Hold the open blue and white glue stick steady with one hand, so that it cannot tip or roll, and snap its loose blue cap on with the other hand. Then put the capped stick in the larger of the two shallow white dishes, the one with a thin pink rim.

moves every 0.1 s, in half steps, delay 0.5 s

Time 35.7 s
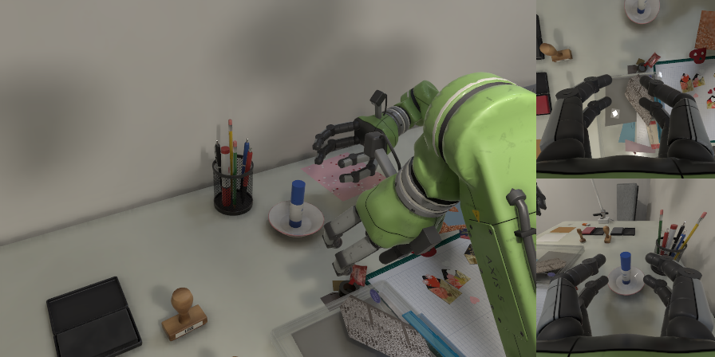C535 R536610425421524444442500582055t518465647i518536647m482535647r482465647e607580388 L535598351481590540592502539038t518527647i518473647m482471646r482529647e577596280

hold
hold
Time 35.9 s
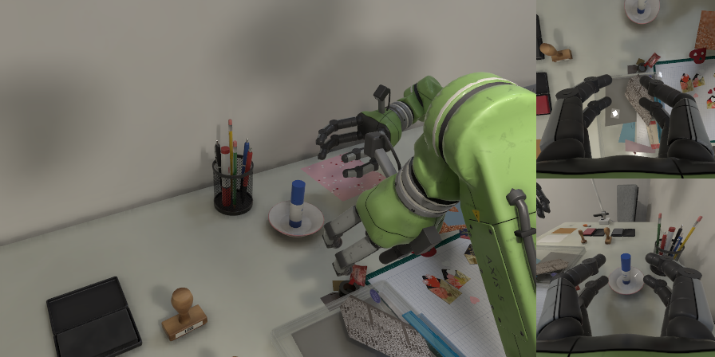C535 R537609426421524444442500581055t518465647i518536647m482535647r482465647e607579388 L535598351481590540592502539038t518527647i518473647m482471646r482529647e577596280

hold
hold
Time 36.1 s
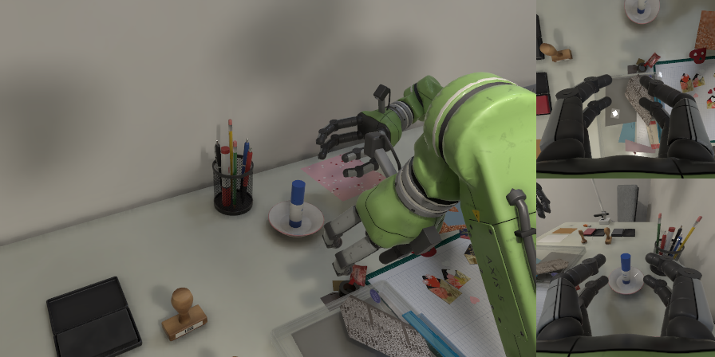C535 R537609426421524444442500581055t518465647i518536647m482535647r482465647e607579388 L535598351481590540592502539038t518527647i518473647m482471646r482529647e577596280

hold
hold
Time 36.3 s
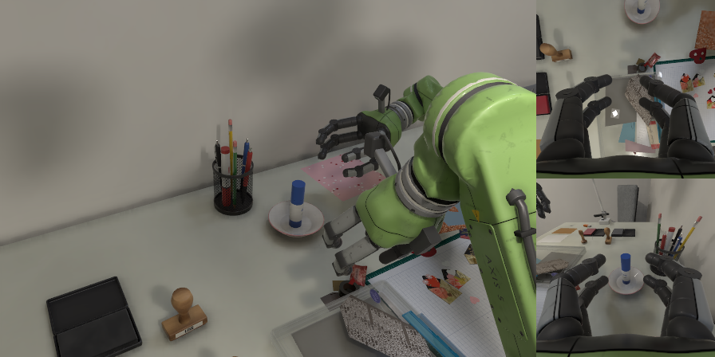C535 R537609426421524444442500581055t518465647i518536647m482535647r482465647e607579388 L535598351481590540592502539038t518527647i518473647m482471646r482529647e577596280

hold
hold
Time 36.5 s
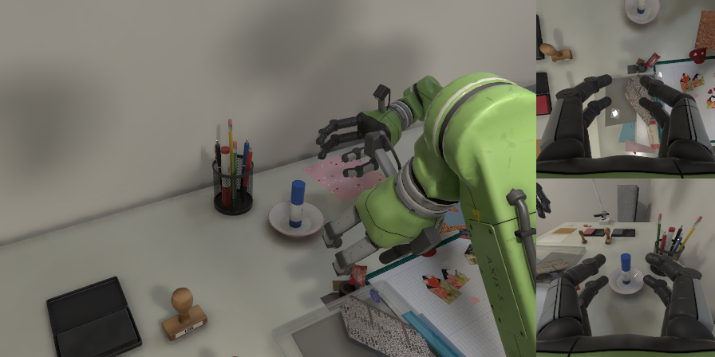C535 R537609426421524444442500581055t518465647i518536647m482535647r482465647e607579388 L535598351481590540592502539038t518527647i518473647m482471646r482529647e577596280

hold
hold
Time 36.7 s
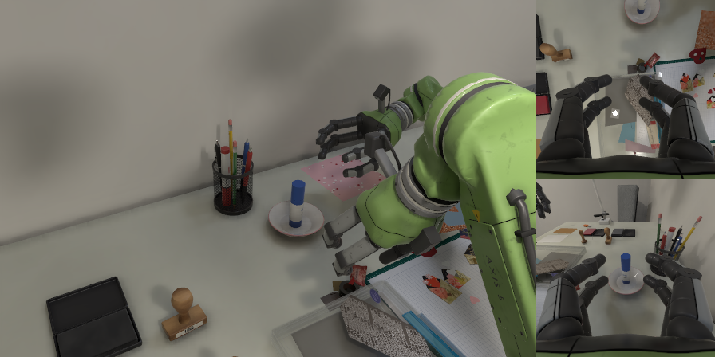C535 R537609426421524444442500581055t518465647i518536647m482535647r482465647e607579388 L535598351481590540592502539038t518527647i518473647m482471646r482529647e577596280

done
